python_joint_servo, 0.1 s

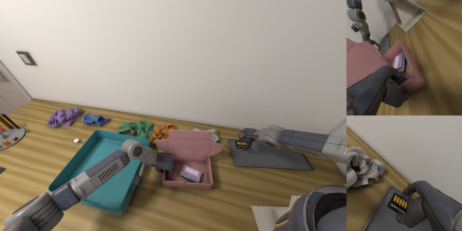R joints 75 91 -130 86 51 -22 62, 484 -466 68, 0 0 -100, 96 -28 0, 40, tips 15 17 124, 24 72 125, 6 72 125, -10 42 56, -22 42 51. L joints 27 46 -85 81 73 -59 -57, 422 -36 32, 10 -2 -100, 17 99 -1, 5, tips 12 -34 123, 24 -53 125, 6 -55 126, -10 -43 56, -22 -42 51. Torso joints 631. Base. Head -10 43. Camera 115 -17 697, 71 -13 -69, -18 -98 0
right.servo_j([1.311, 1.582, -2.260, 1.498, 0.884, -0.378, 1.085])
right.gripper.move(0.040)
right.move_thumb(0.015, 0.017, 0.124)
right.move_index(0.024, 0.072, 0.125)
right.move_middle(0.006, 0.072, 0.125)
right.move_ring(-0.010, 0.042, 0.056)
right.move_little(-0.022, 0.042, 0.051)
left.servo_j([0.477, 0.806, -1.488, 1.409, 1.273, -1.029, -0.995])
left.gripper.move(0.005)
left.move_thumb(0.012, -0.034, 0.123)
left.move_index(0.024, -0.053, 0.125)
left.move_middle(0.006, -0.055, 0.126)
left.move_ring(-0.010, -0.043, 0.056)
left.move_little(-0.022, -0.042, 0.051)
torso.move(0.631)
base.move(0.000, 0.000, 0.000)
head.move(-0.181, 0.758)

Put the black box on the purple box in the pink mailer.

right.servo_j([1.374, 1.682, -2.232, 1.652, 0.909, -0.405, 1.079])
right.gripper.move(0.025)
right.move_thumb(0.016, 0.029, 0.122)
right.move_index(0.024, 0.066, 0.124)
right.move_middle(0.006, 0.068, 0.124)
right.move_ring(-0.011, 0.042, 0.057)
right.move_little(-0.021, 0.041, 0.051)
left.servo_j([0.480, 0.805, -1.489, 1.412, 1.271, -1.030, -0.994])
left.gripper.move(0.000)
left.move_thumb(0.014, -0.043, 0.121)
left.move_index(0.022, -0.050, 0.124)
left.move_middle(0.006, -0.049, 0.123)
left.move_ring(-0.011, -0.043, 0.056)
head.move(-0.182, 0.758)
